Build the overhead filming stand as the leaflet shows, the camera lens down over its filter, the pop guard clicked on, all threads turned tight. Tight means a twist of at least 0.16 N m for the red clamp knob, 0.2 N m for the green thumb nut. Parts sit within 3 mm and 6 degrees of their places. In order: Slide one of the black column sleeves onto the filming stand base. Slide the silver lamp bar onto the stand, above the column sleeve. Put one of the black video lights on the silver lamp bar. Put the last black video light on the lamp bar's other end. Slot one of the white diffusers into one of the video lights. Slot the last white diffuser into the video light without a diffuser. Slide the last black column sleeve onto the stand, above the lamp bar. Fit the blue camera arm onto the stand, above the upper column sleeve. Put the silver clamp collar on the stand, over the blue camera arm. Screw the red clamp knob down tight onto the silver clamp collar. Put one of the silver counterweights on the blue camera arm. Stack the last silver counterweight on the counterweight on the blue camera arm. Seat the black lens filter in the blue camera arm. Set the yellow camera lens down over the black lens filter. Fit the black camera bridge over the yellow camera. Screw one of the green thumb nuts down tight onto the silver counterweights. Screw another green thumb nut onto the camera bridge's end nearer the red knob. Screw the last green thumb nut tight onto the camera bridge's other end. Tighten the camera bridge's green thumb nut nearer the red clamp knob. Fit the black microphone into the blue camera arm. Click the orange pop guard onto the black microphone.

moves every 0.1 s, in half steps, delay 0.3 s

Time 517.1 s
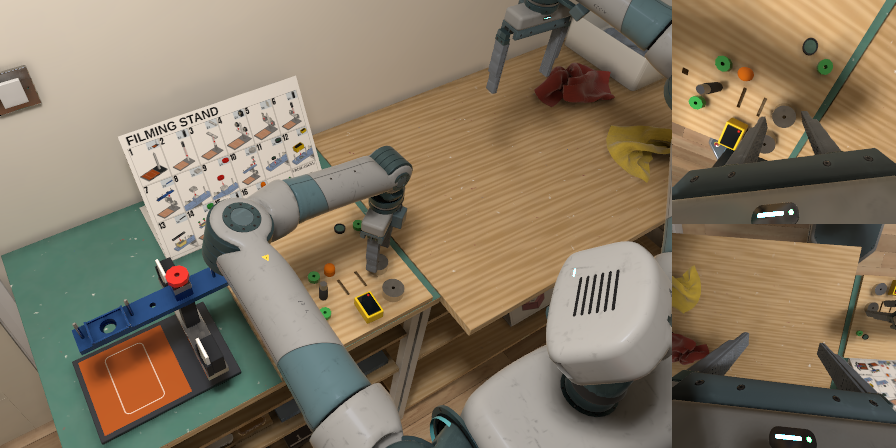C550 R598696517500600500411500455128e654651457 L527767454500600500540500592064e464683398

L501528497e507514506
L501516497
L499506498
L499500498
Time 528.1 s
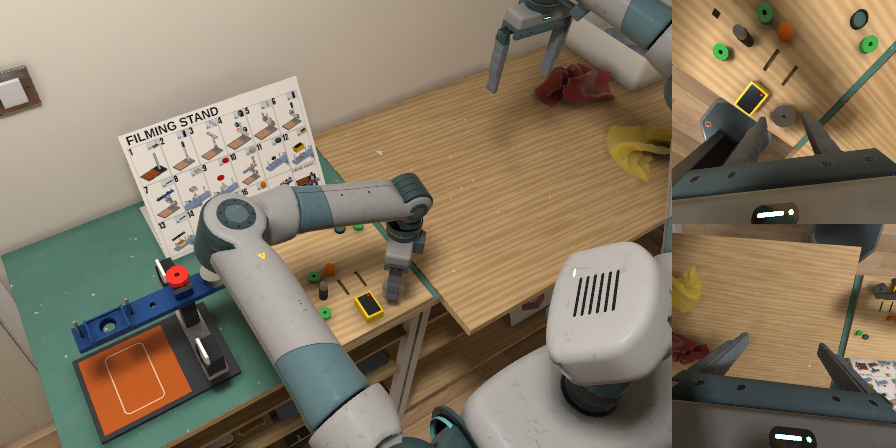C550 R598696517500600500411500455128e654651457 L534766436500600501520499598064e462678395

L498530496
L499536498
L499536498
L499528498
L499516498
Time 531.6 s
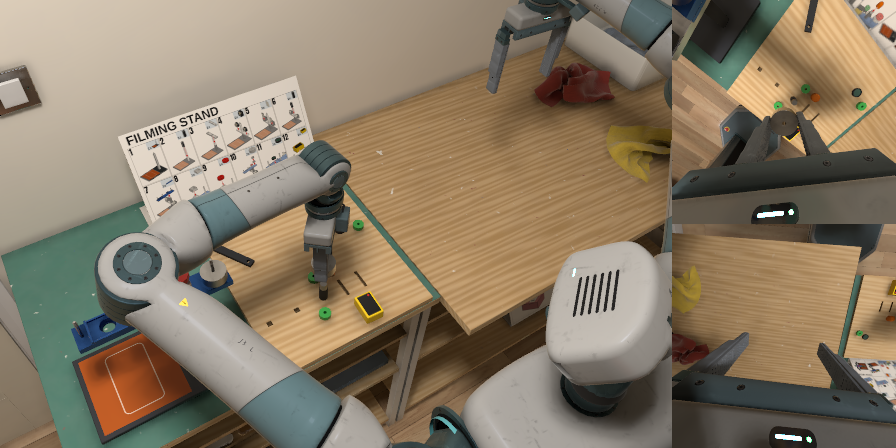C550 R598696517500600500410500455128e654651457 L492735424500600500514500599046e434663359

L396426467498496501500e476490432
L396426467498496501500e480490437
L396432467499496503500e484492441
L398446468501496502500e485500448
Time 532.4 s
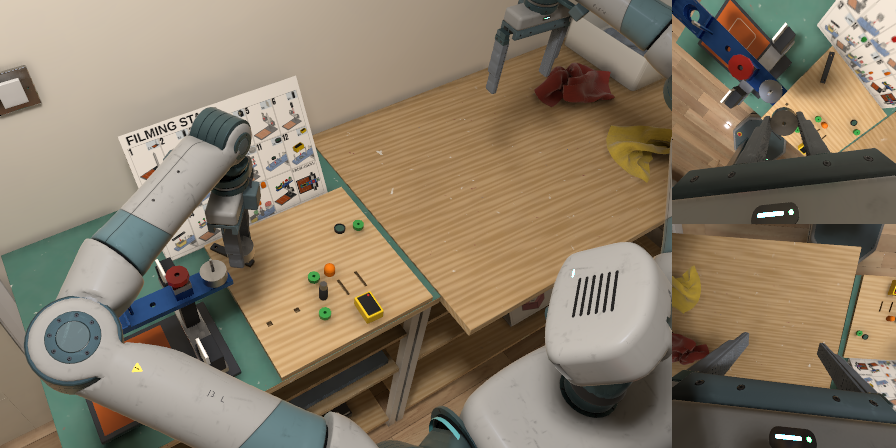C550 R598696517500600500410500455128e654651457 L456712414500600500510500600046e425660334

hold
L499496498500498500500
L501496497
hold
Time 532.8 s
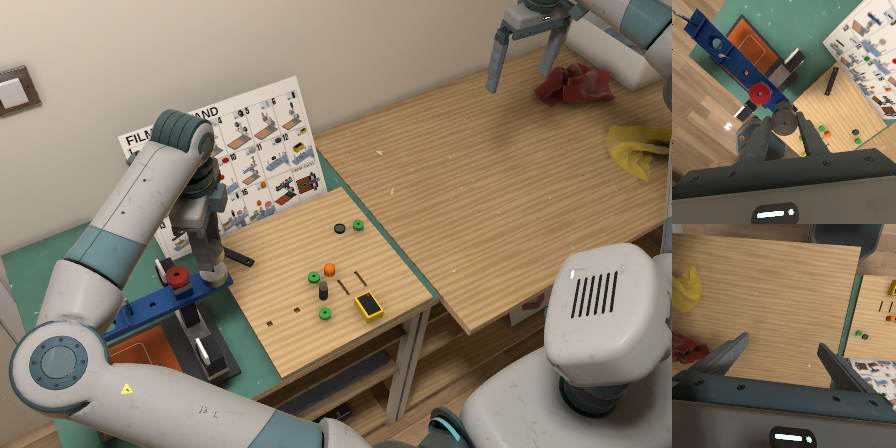C550 R598696517500600500411500455128e654651457 L447711412500600501509499600046e424661331

L501498497
L504504498
L504510498
L503516497
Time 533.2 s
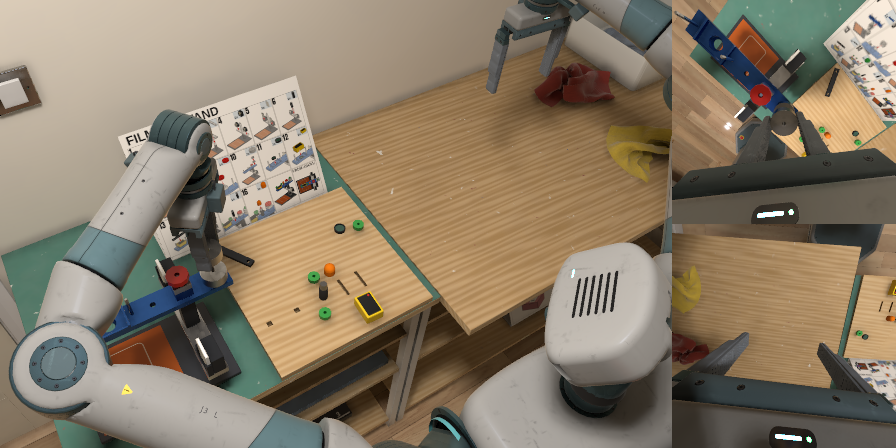C550 R598696517500600500411500455128e654651457 L447711411500600500508500600046e424661331

L501518497
L501526497
L502534499
L502536499
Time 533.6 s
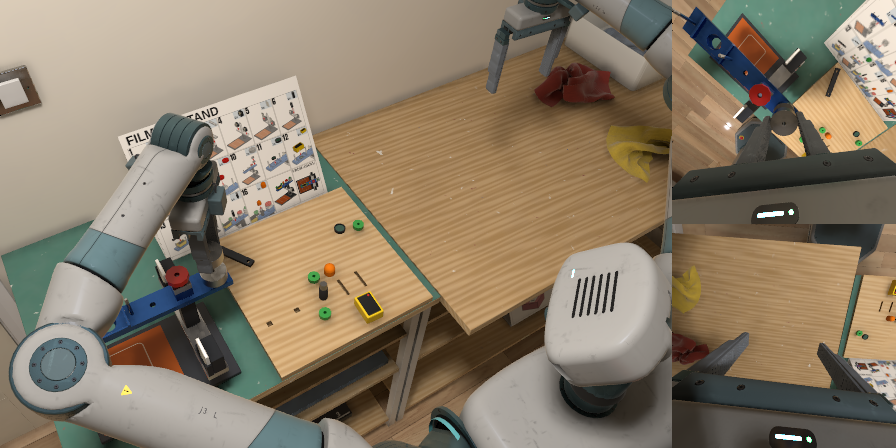C550 R598696517500600500411500455128e654651457 L447714411500600500508500600046e423663330

L501534497
L502520499
hold
hold
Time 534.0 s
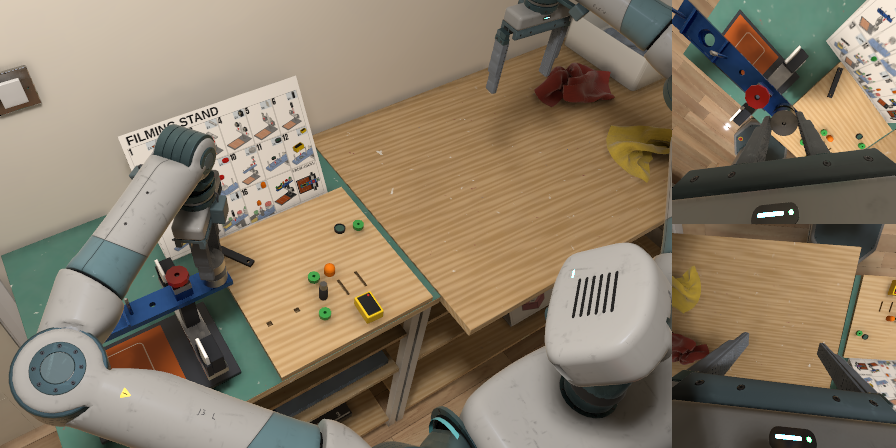C550 R598696517500600500411500455128e654651457 L447720412500600500508500600046e422666330

hold
hold
L501500497500500500514
hold
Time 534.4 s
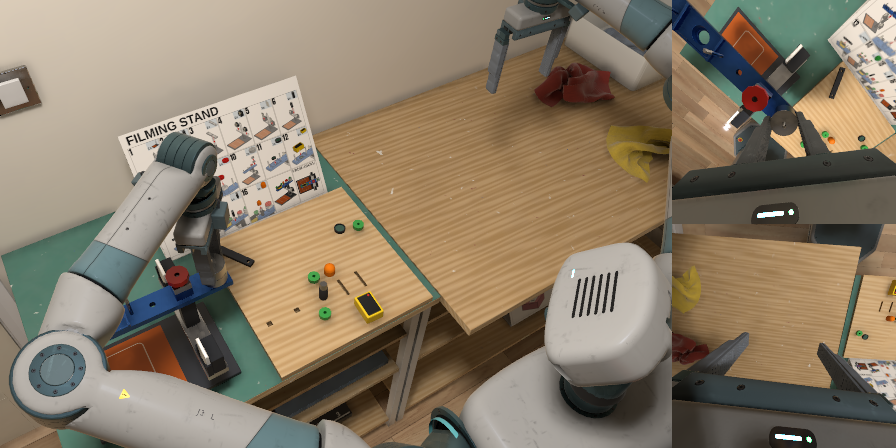C550 R598696517500600500411500455128e654651457 L447722412500600500508500600046e422666330

hold
hold
hold
hold
hold
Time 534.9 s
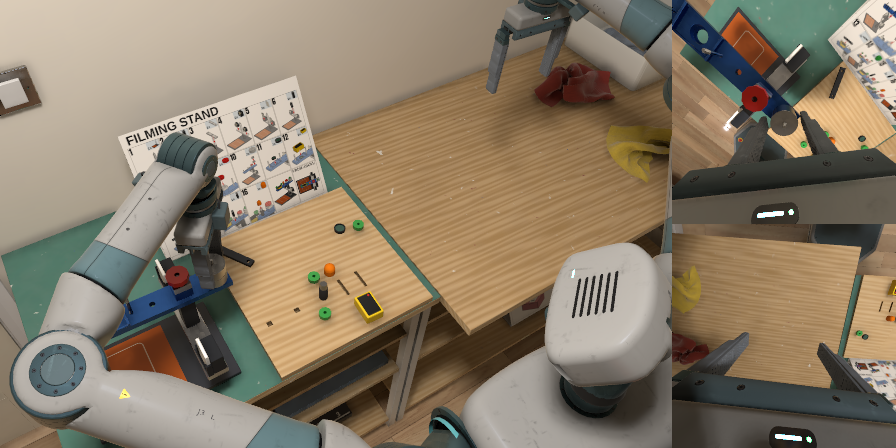C550 R598696517500600500411500455128e654651457 L447722412500600500508500600060e422667330

hold
L504498498
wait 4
L501486497
L502470499e507480506
L508440508
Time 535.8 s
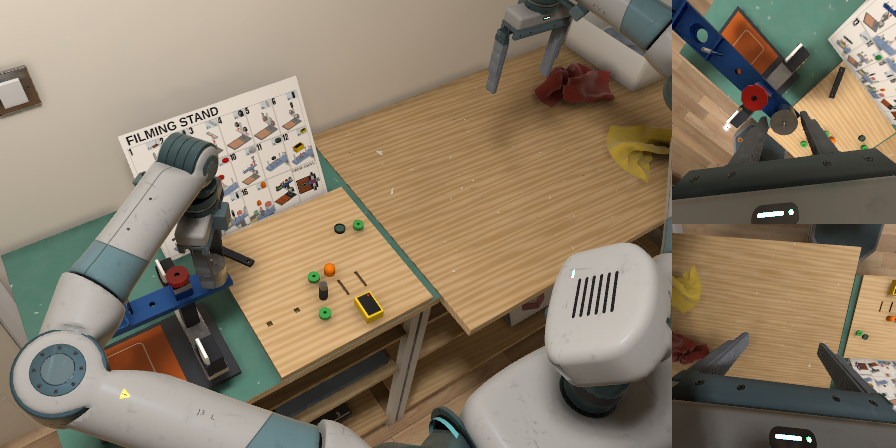C550 R598696517500600500411500455128e654651457 L448722412500600500508500600060e422667331

L519422520500498500500
L543432547
L565460575500496500500
L579504591e544480605
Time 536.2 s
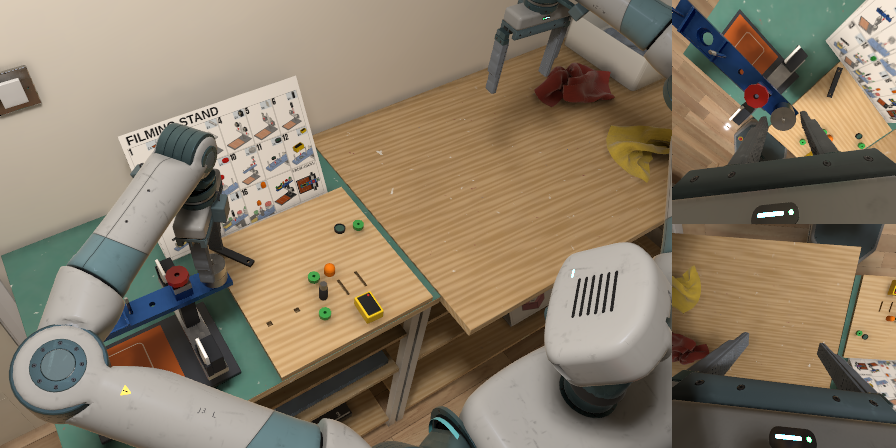C550 R598695517500600500411500455128e654651457 L449714413500600500508500600060e424662332

L579540593500496500482e542496606
L577564587e539512599
L573576582e537524595
L570582579503498501500e539532594
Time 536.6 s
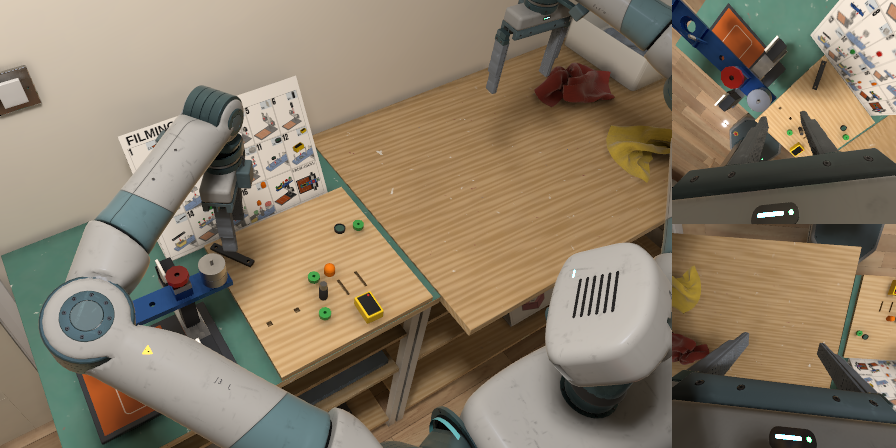C550 R598696517500600500410500455128e654651457 L461712427500600500506500600052e431658348

L570586579503496501500e543534595
L570586579
L570586579502496499500
L568586580
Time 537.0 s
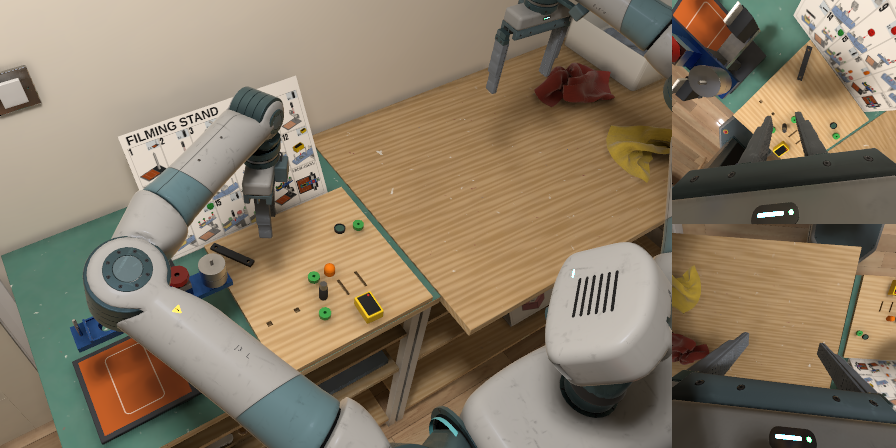C550 R598696517500600500411500455128e654651457 L473726442500600500504500600042e438662364

L567588578502496499500
L567588578e564554586
L567588578e569554582
L566588577503498501500e574556580
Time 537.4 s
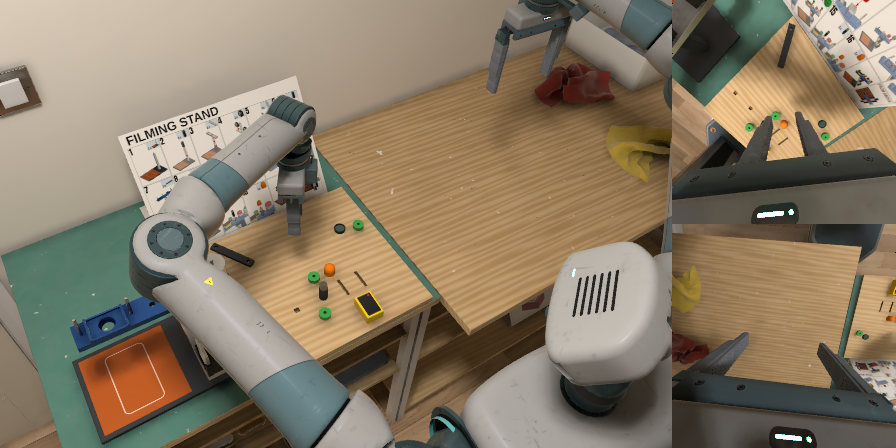C550 R598696517500600500411500455128e654651457 L485741456500600499502501600042e447670380

L566588577503496501500e579562576
L562586572e581564570
L555578564e577560561
L540560549e561548544
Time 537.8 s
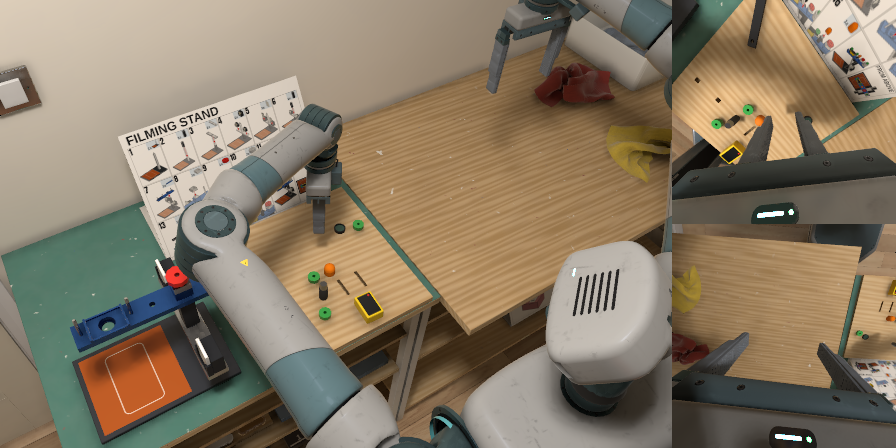C550 R598696517500600500411500455128e654651457 L497757470500600499500501600042e459679394

L526540532e545534529
L513520516
L506508504502498499500
hold
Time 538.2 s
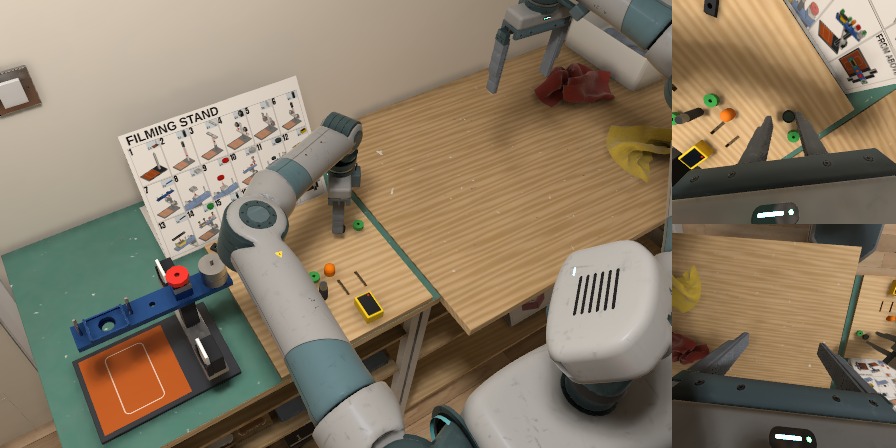C550 R598696518500600500411500455128e654651457 L505768479500600500499500600042e471687402

hold
hold
hold
hold
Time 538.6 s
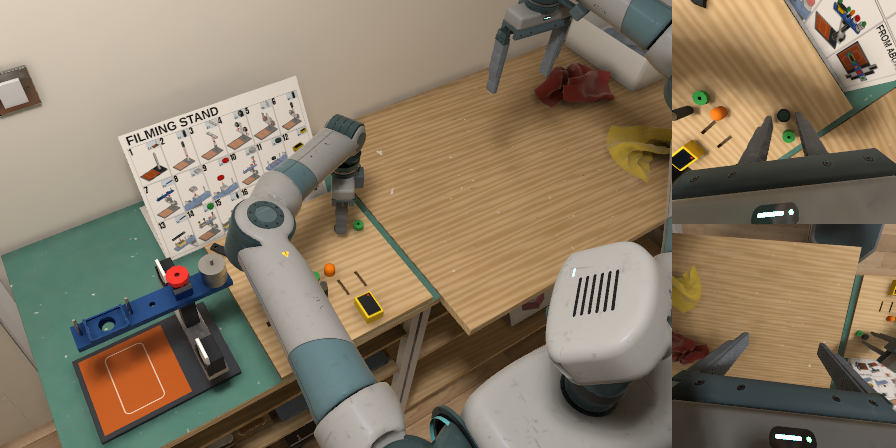C550 R598696517500600500411500455128e654651457 L506770480500600500499500600042e472688403

L497498497
hold
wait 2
L498506496
L498514496
